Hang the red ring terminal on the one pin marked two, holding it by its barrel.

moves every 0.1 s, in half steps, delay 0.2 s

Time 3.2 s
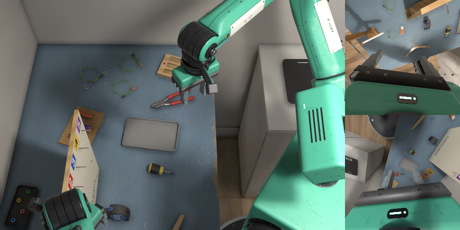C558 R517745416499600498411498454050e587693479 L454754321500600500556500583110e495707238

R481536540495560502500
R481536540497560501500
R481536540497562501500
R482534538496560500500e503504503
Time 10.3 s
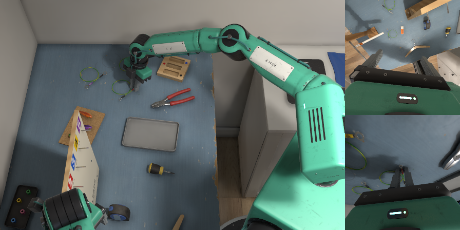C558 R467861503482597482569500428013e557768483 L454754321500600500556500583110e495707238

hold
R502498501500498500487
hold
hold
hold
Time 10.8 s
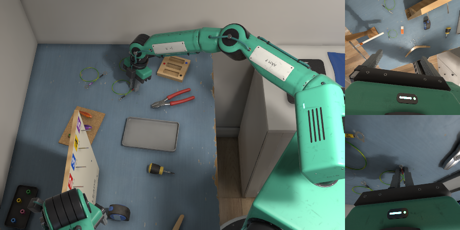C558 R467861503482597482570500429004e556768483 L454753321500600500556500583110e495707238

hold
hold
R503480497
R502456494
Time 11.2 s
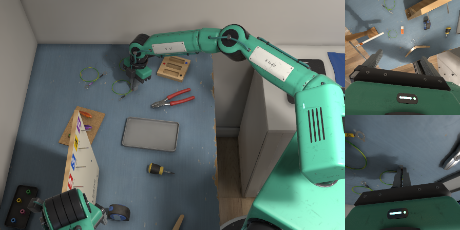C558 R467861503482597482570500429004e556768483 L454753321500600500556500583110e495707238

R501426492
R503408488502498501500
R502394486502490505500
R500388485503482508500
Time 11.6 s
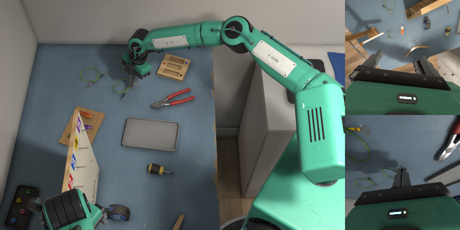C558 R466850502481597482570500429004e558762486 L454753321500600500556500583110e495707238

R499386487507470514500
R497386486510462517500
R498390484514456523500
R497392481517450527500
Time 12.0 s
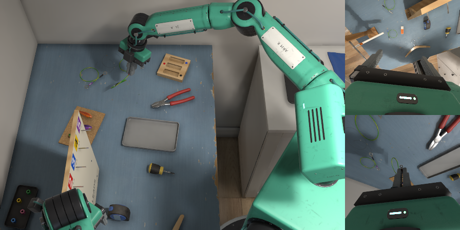C558 R465824499476595483582511445004e567743491 L454754321500600500556500583110e495707238

R497396477521450528500
R494400469521452528500e532454507
R494406458523452527500
R495410446525452528500
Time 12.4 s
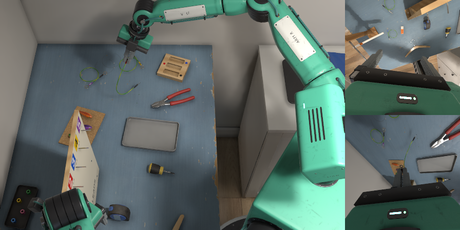C558 R464805495464592485592532475004e574735494 L454753321500600500556500583110e495707238

R496422433528454527500
R495432424530454526500
R493446414530456526500
R494458406532456527500
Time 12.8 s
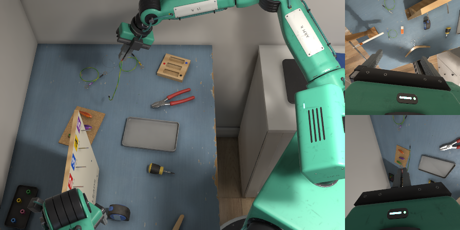C558 R462787482451586488585550515004e581725495 L454753321500600500556500583110e495707238

R496472403535458526500
R495480400537458526500
R495490400537460524500
R495496400540462523500e471462466
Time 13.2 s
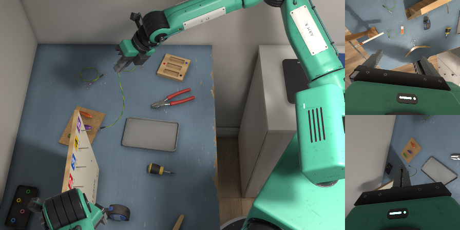C558 R460779463439579491564556553004e583718493 L454753321500600500556500583110e495707238

R495498400542464524500e465460459
R495498398542464524500e461470459
R497498399543466522500e455484462
R496498401545468521500e450496464
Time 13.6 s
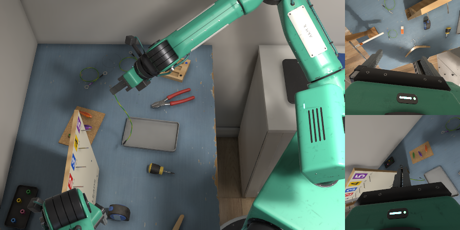C558 R458778441428569494535544583003e577710486 L454754321500600500556500583110e495707238

R495498398545472523500e444504463
R496496392542476524500e436508456
R497496390534482523500e433512448
R495498389526488522500e430514440
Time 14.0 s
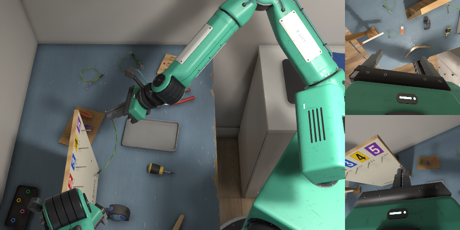C558 R457778419418558497509518598003e567707478 L454753321500600500556500583110e495707238

R497498390517494520500e428518435
R497498390509500519500e430518429
R498500391503502514500e433518422
R498498391502502510500e440514416
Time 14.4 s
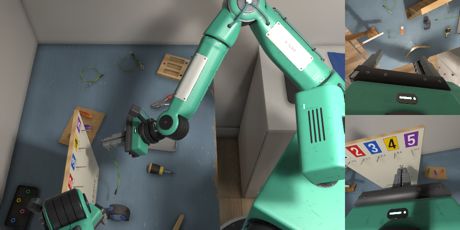C558 R456778395411545500501501600003e553709465 L454753321500600500556500583110e495707238

R499500393501502507500e446514416
R501502400e454514420
R500500422e468510437
R502498449e480506455
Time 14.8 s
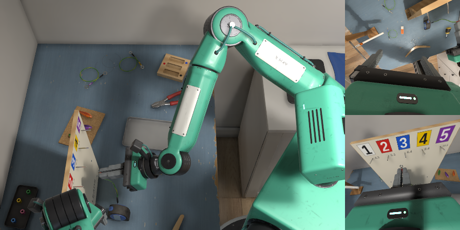C558 R454779372408539502502500600003e540712448 L454754321500600500556500583110e495707238

R504498476
hold
hold
hold
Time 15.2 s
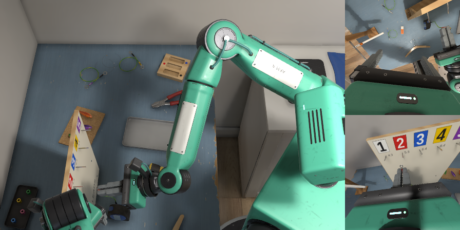C558 R454779362408539502502500600003e536713438 L454753321500600500556500583110e495707238

R503498499
hold
hold
R504498502
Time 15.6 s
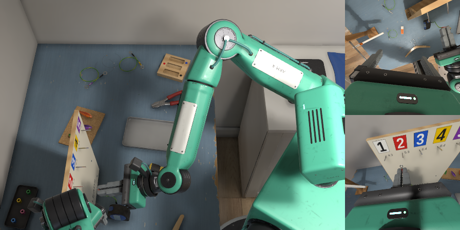C558 R454779362408539502502500600003e535714438 L454754321500600500556500583110e495707238

hold
hold
hold
hold
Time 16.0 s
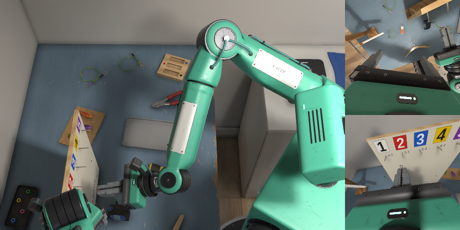C558 R454779362408539502502500600003e535714438 L454753321500600500556500583110e495707238

hold
hold
hold
hold
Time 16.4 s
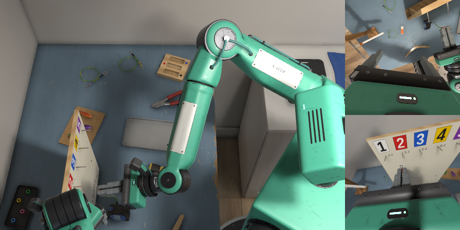C558 R454779362408539502502500600003e535714438 L454753321500600500556500583110e495707238

hold
hold
hold
hold
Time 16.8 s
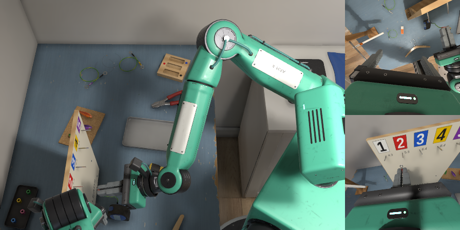C558 R454779362408539502502500600003e535714438 L454753321500600500556500583110e495707238

hold
hold
hold
hold
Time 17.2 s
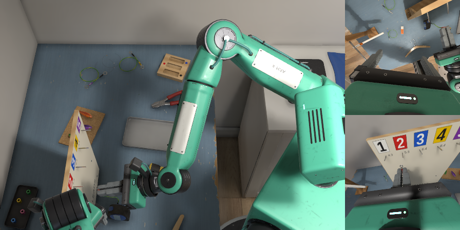C558 R454779362408539502502500600003e535714438 L454753321500600500556500583110e495707238

hold
hold
hold
hold
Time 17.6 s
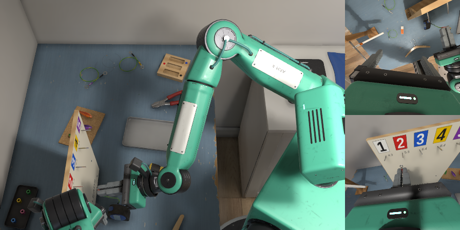C558 R454779362408539502502500600003e535714438 L454753321500600500556500583110e495707238

hold
hold
hold
hold
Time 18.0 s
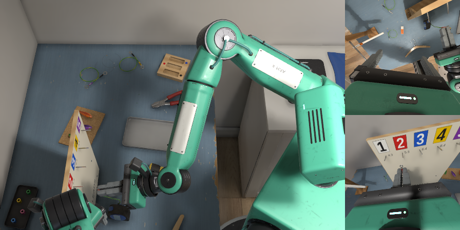C558 R454779362408539502502500600003e535714438 L454753321500600500556500583110e495707238

hold
hold
hold
hold
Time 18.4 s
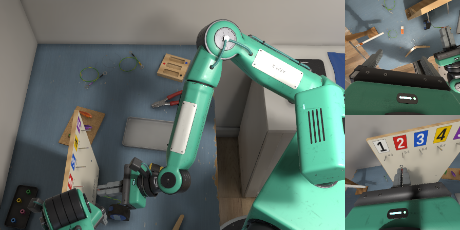C558 R454779362408539502502500600003e535714438 L454753321500600500556500583110e495707238

hold
hold
R497498503
R490498504
